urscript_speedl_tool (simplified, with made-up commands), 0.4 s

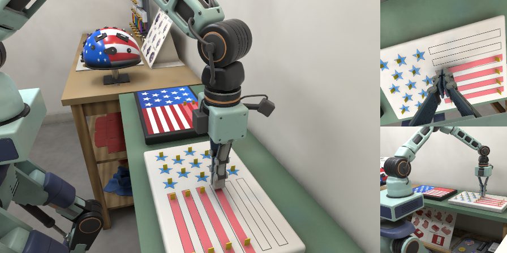R 54 376 430, 0 100 0, 29 0 -96, 0. Base. Camera 442, -1 50 87, 100 1 0

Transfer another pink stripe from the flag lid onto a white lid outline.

speedl(in_tool([0.000, -0.004, 0.027, 0.00, 0.00, 0.00]), a=5)
rq_move(255)
set_base([0.000, 0.000, 0.000])
